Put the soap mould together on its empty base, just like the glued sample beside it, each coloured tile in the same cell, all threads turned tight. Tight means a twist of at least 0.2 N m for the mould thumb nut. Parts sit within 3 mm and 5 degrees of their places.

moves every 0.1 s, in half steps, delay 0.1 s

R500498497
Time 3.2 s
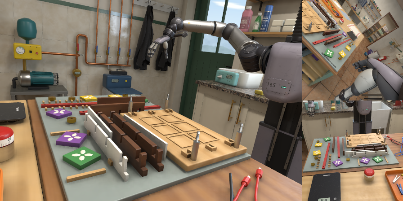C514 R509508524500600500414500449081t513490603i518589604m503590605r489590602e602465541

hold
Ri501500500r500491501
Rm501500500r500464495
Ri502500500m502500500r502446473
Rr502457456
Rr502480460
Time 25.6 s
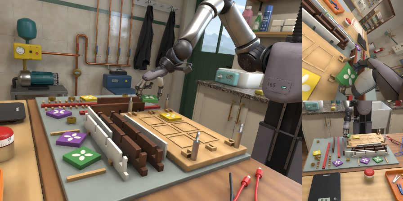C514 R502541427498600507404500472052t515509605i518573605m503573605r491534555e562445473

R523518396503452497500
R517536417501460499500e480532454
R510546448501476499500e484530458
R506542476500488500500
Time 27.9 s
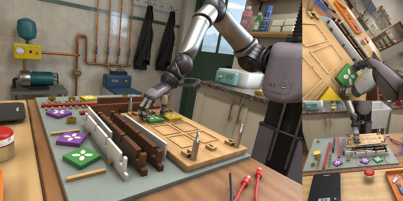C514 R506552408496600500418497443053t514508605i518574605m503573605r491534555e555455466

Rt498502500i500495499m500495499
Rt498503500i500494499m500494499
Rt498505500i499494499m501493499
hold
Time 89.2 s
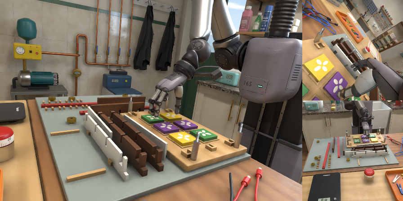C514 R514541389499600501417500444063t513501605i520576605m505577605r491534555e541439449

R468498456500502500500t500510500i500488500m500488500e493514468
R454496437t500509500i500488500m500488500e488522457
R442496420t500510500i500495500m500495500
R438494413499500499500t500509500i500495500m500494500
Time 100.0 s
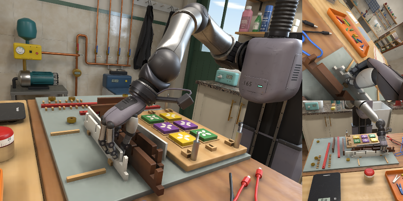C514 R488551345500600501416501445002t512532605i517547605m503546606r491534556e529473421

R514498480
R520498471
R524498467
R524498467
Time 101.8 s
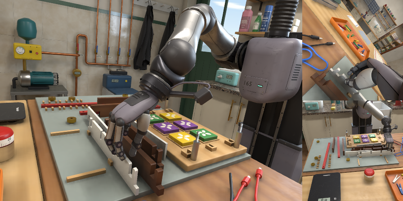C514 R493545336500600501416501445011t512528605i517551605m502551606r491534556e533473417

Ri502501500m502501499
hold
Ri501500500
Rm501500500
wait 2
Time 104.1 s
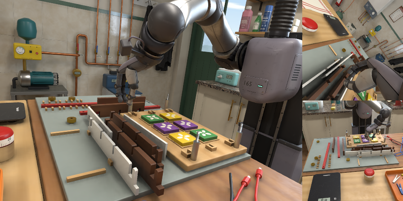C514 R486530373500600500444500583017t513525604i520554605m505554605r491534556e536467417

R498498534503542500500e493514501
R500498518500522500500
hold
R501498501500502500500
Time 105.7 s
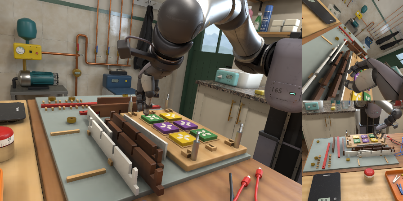C514 R501530355500600501472500596017t513525604i520554605m505554605r491534556e548470396

B501560501
B501554501
B501545501
B500535500
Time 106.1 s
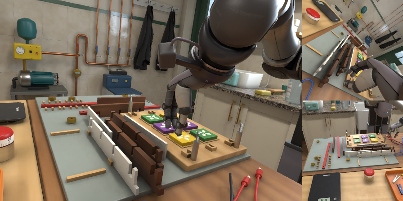C514 R514530334500600501471499596017t513525604i520554605m505554605r491534556e561470374

B500522500
hold
hold
hold
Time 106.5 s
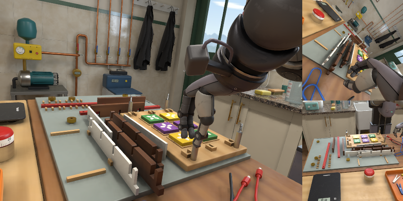C514 R519530327500600501471499596017t513525604i520554605m505554605r491534556e567470365

hold
hold
hold
hold
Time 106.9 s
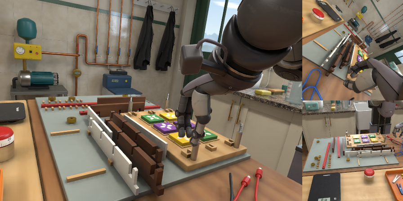C514 R518530328500600501471500596017t513525604i520554605m505554605r491534556e567470366

hold
R501500507500508500500
R499502517500518500500
R495508534500538500500
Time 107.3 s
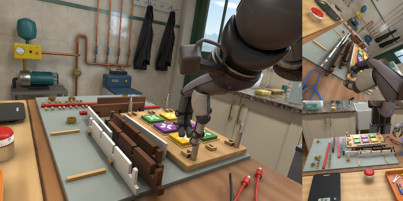C514 R518530328500600500474500597017t513525604i520554605m505554605r491534556e567470366

R493512549500556500500
R491516562500570500500
R488518570500578500500
R487520573500580500500
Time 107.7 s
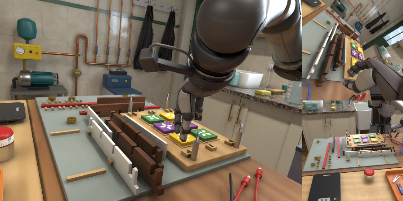C514 R516533337500600500509500600017t513525604i520554605m505554605r491534556e563472368

R487518573501582501500
R487518573501582501500
R489522572500580500500e454516563
R491530565500574500500e458518567
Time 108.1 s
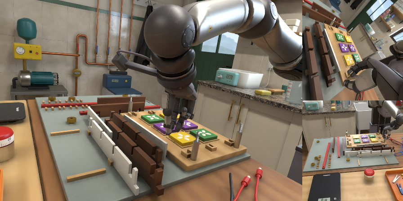C514 R513537350500600500557500582017t513525604i520554605m505554605r491534556e555475376

R493536555500562500500e462522563
R497538535500540500500e471526542
R499534514
R503522503
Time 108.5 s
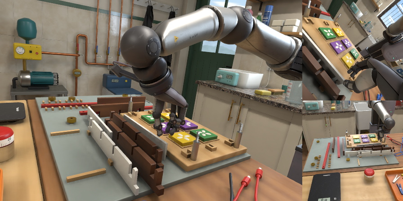C514 R512543359500600500581500558017t513525604i520554605m505554605r491534556e549479387

R503510497
hold
hold
hold
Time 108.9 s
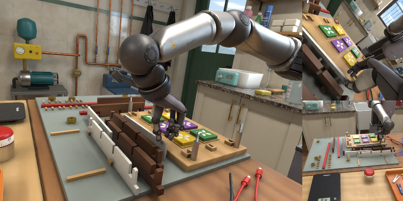C514 R512546359500600500582500558017t513525604i520554605m505554605r491534556e548481388

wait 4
R503496500
hold
hold
hold
R504508499
R503518497
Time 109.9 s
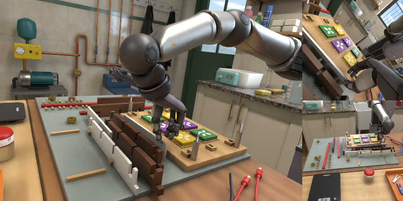C514 R512545359500600500582500558017t513525604i520554605m505554605r491534556e548481388

R503526497
R503526497499500501500
R503518497
R503508500
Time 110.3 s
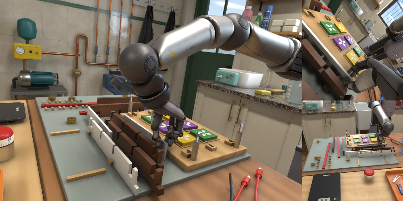C514 R512550359500600500582500558017t513525604i520554605m505554605r491534556e548483388

hold
hold
Rt500503500i498492499m498492500
Rt501512500i498492500
Ri498492500
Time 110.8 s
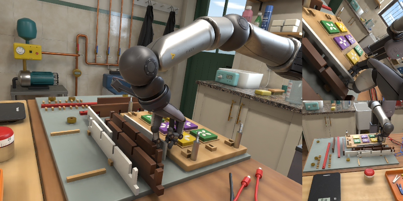C514 R512551359500600499582501558015t513525604i519552605m505552605r491534556e547483388

Ri499497500
Ri500497499m500497499
Ri500496499m500495499
Ri500494498m500494499
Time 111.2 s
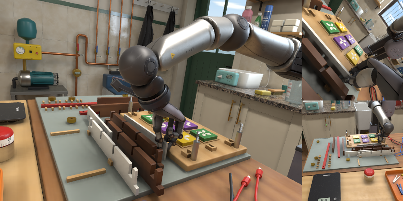C514 R512551359500600499582501558003t513532605i518547606m503548606r491534556e547483388

Ri499493498m500493498
Ri499493497m500493497
Ri499493497m501493496
hold
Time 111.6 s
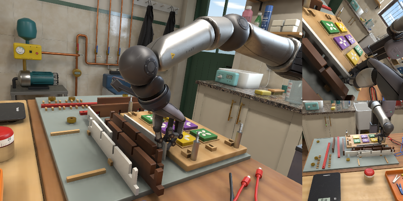C514 R512550359500600499582501558002t513530606i517545605m503545606r491534556e547483388

hold
R507498493
R512498487
R521498473
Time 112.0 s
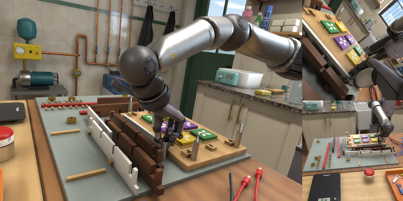C514 R512551359500600500582501558002t513529606i517544605m504544605r491534556e547483388

R529498461
R537498448
R542498441e508508476
R546498437
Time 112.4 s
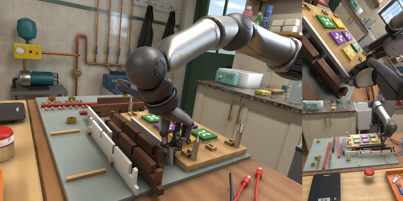C514 R516551353500600500582501558002t513529606i517544605m504543604r491534556e549483385

R546498437
R543498443
R538498450
R529498463
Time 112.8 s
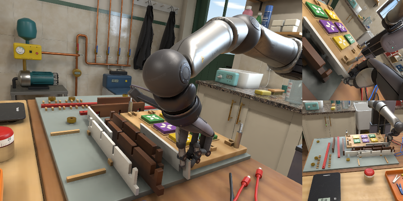C514 R524551342500600500582501558002t513529606i517544605m504543604r491534556e551485379

R520498477e503510492
R511498488
hold
hold
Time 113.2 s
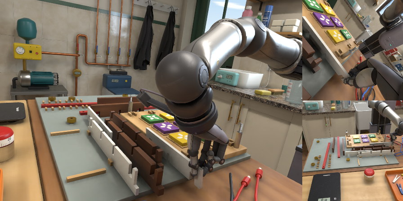C514 R528551336500600500582501558002t513529606i517544604m504543604r491534556e552486377

hold
Rt500504499i500501500m500502500
R503494500t500501500i500499500m500499500
R501482501t500498500i500501500m500501500
R501468501t500497500i500502500m500502500
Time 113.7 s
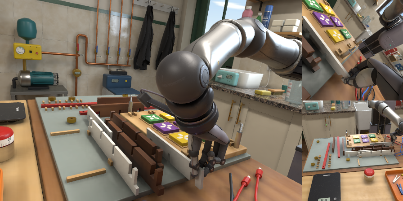C514 R528550336500600500582501558004t513529606i517545605m504544605r491534556e552486377

R503460500t500496500i500504500m500504500
R503460500t500493499i500508500m500508500
R503472500t500496498i501506500m500507500
Rt499499498i502505500m501506500
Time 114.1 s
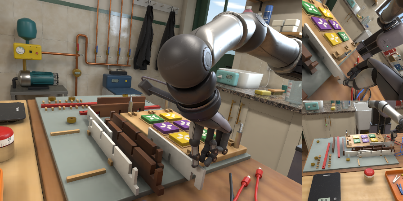C514 R528545336500600499582501558012t513524606i517549605m504548605r491534556e552483378

Rt499501499
Rt499502500
Ri501501500
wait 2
R503480500
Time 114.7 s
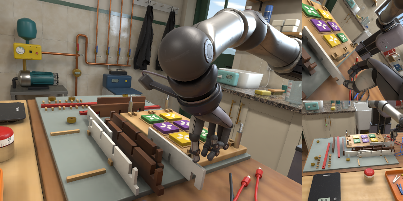C514 R528543336500600499582501558017t512524605i520554605m505554605r491534556e553482378

R501462501500496500500
R493438507500476500500
R484430512500452500500
R474442516500430500500
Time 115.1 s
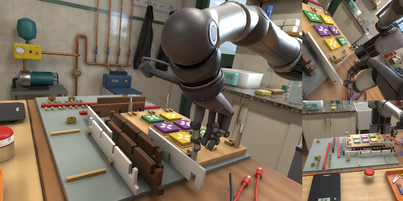C514 R527536337500600499576501564017t512524605i520554605m505554605r491534556e553480378

R471464518500420500500
R474484516501430501500
R481494512501448501500
R490498507501470501500
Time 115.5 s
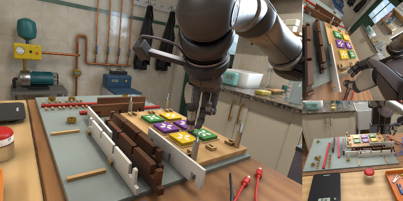C514 R521530340500600499541501591017t512524605i520554605m505554605r491534556e555475377

hold
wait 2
Ri500500501
Rt500497501i500505502m500502501r500500501
Rt500486502i500516503m500511503r500499511
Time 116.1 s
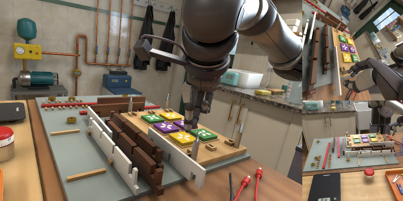C514 R520530341500600500533500594018t512524605i520555605m505554605r491534556e555474378

Rt500474501i499526501m500522503r499507532
Rt500470498i498526498m499525501r498537545
Rt500478496i498519496m498524498r498551535
Rm499516497r499544514
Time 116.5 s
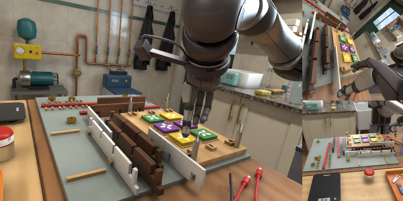C514 R520530341500600500533500594070t512497605i519582606m504577608r490552598e555474377

Rr500526500
Rr500512498
Rm500501500
hold
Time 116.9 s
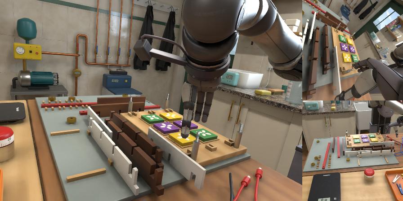C514 R520530341500600500533500594081t512490603i518587605m504589605r489589603e555474377

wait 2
R498500504500488500500t500513502i500493501m500492500r500493500
R491502508500472500500t500518502i500488501m500488500r500488500
R481504515500448500500i500490500m500489500r500489500
R472506517500428500500t500511500m500488500r500489500
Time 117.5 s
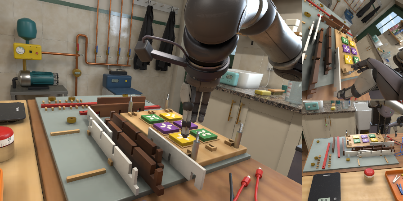C514 R519530341500600500523500597064t512503605i518577607m504581605r489581602e555473378

R468506521500412500500t500510500i500494499m500488500r500489500
R465508524500406500500t500511500i500490500m500488500r500489500
R465508524501404501500t500511500i500489500m500488500r500488500
R463508522500406503500t500508500i500489500m500489500r500488500e495460563
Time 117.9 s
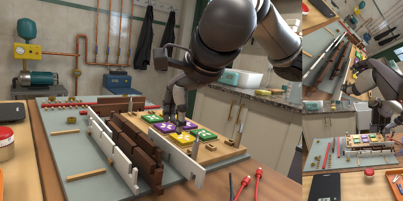C514 R513532345500600500469500595040t512515605i518568606m504567606r489568602e554467385

R463508522499406501500t500503500i500494500m500495500r500494500e495464569
R463508522500406500500t500502500i500494500m500496500r500496500
R465508524500404500500t501508498i500494499m500497499
R465508524500404500500t500501500i500498500m500499500
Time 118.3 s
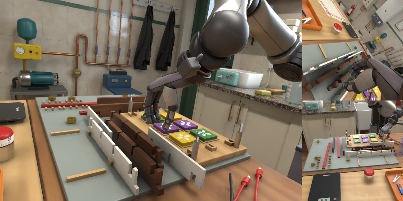C514 R505534349500600500421500562026t512521605i518559606m504558606r489559602e553461397

R465508524499404501500i500499500m500499500
R463510522499406501500
R463510522499406501500t500499500
R463512522501406501500
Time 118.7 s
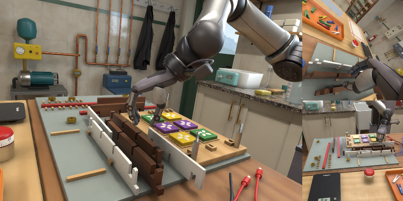C514 R498536353500600499400500506023t512522605i518557606m504557605r489558602e551461414

R465516521501408501500
R469524520500416500500
R478534514499442501500
R488538508499470501500
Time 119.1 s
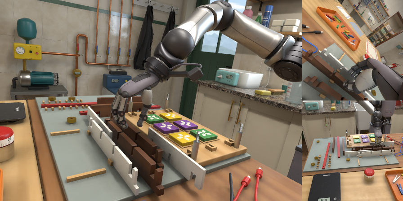C514 R492540357501600500412501453023t512522605i518557606m504557605r489558602e549467427

R499528501
hold
hold
hold
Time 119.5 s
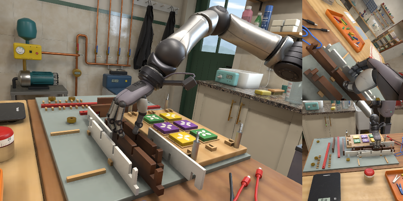C514 R491544358500600499416500446023t512522605i518557606m504557605r489558602e548471429

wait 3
R501514499
R501528499501500501500
R500540500
R501538499
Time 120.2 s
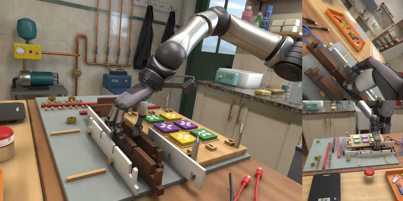C514 R491547358500600500415500447023t512522605i518557606m504557605r489558602e548472428

R503526500
R503512500
hold
hold
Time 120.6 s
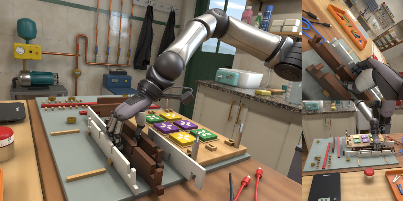C514 R491552358500600500416500446023t512522605i518557606m504557605r489558602e547473427

hold
Rt501509500i500491500r500491500
hold
hold
Ri500496499
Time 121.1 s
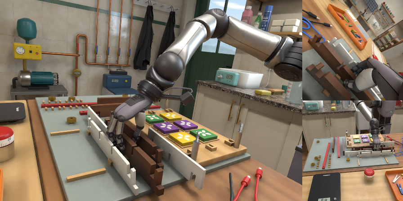C514 R491552358500600500416500446014t513527605i518551606m504557605r489552603e547474427

Rt500505499i500494498r500498499
Rt500508499i500493498r501498498
Rt500510497i500492497r501498498
Rt500512496i499491497r501498498
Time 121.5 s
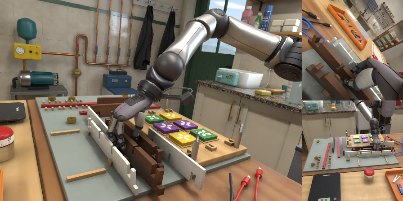C514 R491552358500600500416500447012t513528605i518549606m504557605r489550602e547473427

Rt500514495i499490496
Rt500515494r500498500
hold
hold
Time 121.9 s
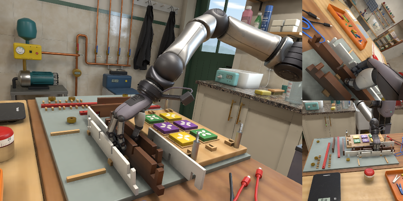C514 R491552358500600500415500447011t513529605i518549606m504557605r490550601e547474427

R501482499
R501464499
R501442499
R503430500
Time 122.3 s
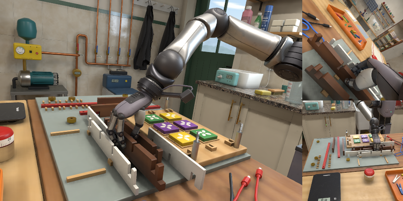C514 R491550358500600500415500447011t513530604i518549606m504557605r490550602e547473427

R504422499
R504420499
R503418497
R501420499
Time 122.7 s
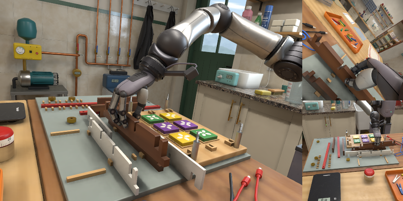C514 R491537358500600500415500447011t513530604i518549606m504557605r490550602e550468430

R501430499
R503446500
R503468500
hold
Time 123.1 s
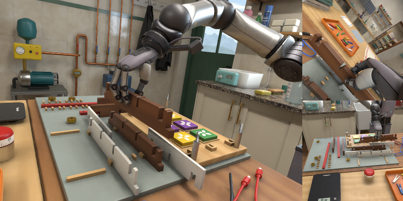C514 R491525358500600500416500446011t513530604i518549606m504557605r490550602e552465432

R501494499
hold
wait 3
B500498500
B500491500
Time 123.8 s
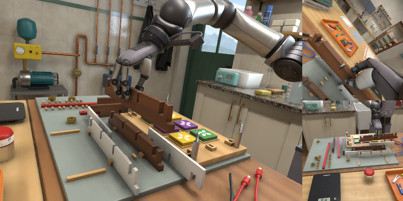C514 R491523358500600500416500447011t513530604i518549606m504557605r490550602e552465432

B500480500
B500469500
B500460500
B500452500
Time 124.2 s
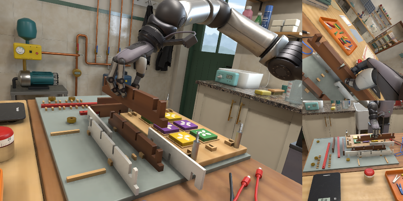C514 R487523364499600500416500447011t513530604i518549606m504557605r490550602e548465438

B499445500
B499440500
B500436500
B500433500
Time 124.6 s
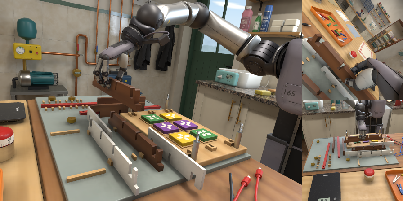C514 R474523383500600500415500447011t513530604i518549606m504557605r490550602e535465458

B500432500
B500432500
B500435500
B499440500
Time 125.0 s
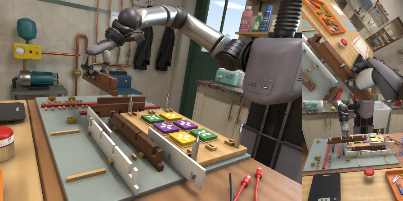C514 R458523408500600500415500447011t513530604i518549606m504557605r490550602e519465482

B499446500
B500452500
B500460500
B500470500
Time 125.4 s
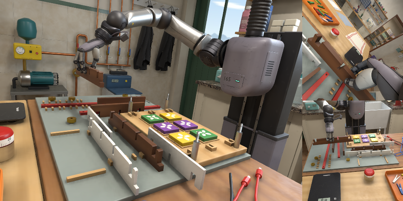C514 R445523429500600500416500447011t513530604i518549606m504557605r490550602e506464502

B500480500
B500490500
hold
hold
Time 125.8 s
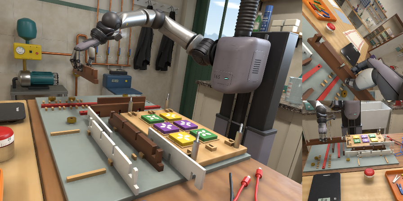C514 R440523437500600500416500446011t513530604i518549606m504557605r490550602e501464510

hold
hold
R515498492
R532498476
